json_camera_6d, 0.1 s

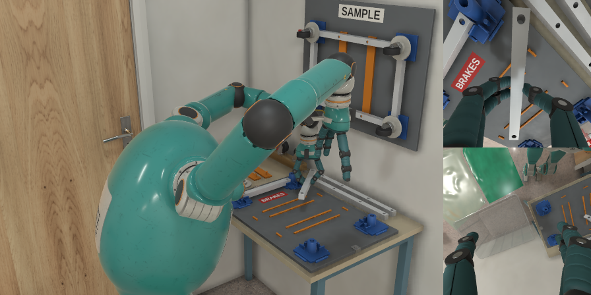R 274 36 1220, 3 93 38, -20 -36 91, 126, tips 0 -75 146, 12 74 147, -12 74 147. L 313 119 1801, 5 94 34, 94 7 -33, 14, tips 0 15 144, 12 -16 146, -12 -16 146. Base. Camera 1691, -3 -93 -38
{"right": {"position": [0.274, 0.036, 1.220], "rotation": [-0.979, 0.102, -0.174, -0.200, -0.364, 0.910], "gripper": 0.126, "thumb": [0.000, -0.075, 0.146], "index": [0.012, 0.074, 0.147], "middle": [-0.012, 0.074, 0.147]}, "left": {"position": [0.313, 0.119, 1.801], "rotation": [0.337, -0.341, 0.878, 0.940, 0.071, -0.333], "gripper": 0.014, "thumb": [0.000, 0.015, 0.144], "index": [0.012, -0.016, 0.146], "middle": [-0.012, -0.016, 0.146]}, "base": [0.000, 0.000, 0.000]}

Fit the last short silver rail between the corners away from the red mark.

{"right": {"position": [0.274, 0.036, 1.220], "rotation": [-0.979, 0.103, -0.174, -0.200, -0.364, 0.910], "gripper": 0.126, "thumb": [0.000, -0.075, 0.146], "index": [0.012, 0.074, 0.147], "middle": [-0.012, 0.074, 0.147]}, "left": {"position": [0.328, 0.137, 1.754], "rotation": [0.457, -0.319, 0.831, 0.889, 0.123, -0.441], "gripper": 0.000, "thumb": [0.000, -0.011, 0.129], "index": [0.012, 0.008, 0.135], "middle": [-0.012, 0.007, 0.135]}, "base": [0.000, 0.000, 0.000]}
